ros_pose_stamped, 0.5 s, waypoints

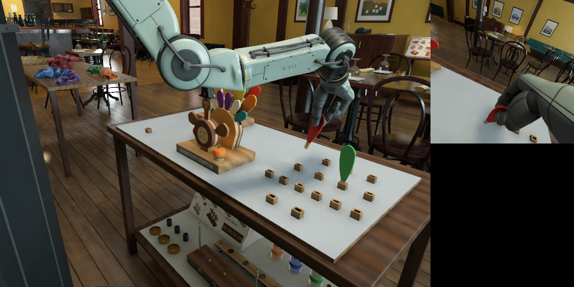R 660 297 161, -18 21 -96, 75 66 1, 1, tips 20 45 148, 30 66 149, 9 64 150, -13 50 69. Base. Camera 370 -538 420, -2 93 -38, 100 2 1
pose: {position: {x: 0.6605, y: 0.2965, z: 0.1608}, orientation: {x: -0.407, y: -0.903, z: -0.062, w: 0.126}}
gripper: {position: 0.0006}
thumb: {thumb_x: 0.0199, thumb_y: 0.0454, thumb_z: 0.1482}
index: {index_x: 0.0303, index_y: 0.0658, index_z: 0.1494}
middle: {middle_x: 0.0088, middle_y: 0.0644, middle_z: 0.1498}
ring: {ring_x: -0.0134, ring_y: 0.0501, ring_z: 0.0686}
base: {forward: 0.0000, left: 0.0000, turn_left: 0.000}

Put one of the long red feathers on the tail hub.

pose: {position: {x: 0.6047, y: 0.2894, z: 0.1746}, orientation: {x: -0.395, y: -0.862, z: -0.135, w: 0.287}}
gripper: {position: 0.0005}
thumb: {thumb_x: 0.0216, thumb_y: 0.0635, thumb_z: 0.1412}
index: {index_x: 0.0285, index_y: 0.0569, index_z: 0.1458}
middle: {middle_x: 0.0076, middle_y: 0.0548, middle_z: 0.1451}
ring: {ring_x: -0.0133, ring_y: 0.0501, ring_z: 0.0684}
base: {forward: 0.0002, left: 0.0000, turn_left: 0.000}
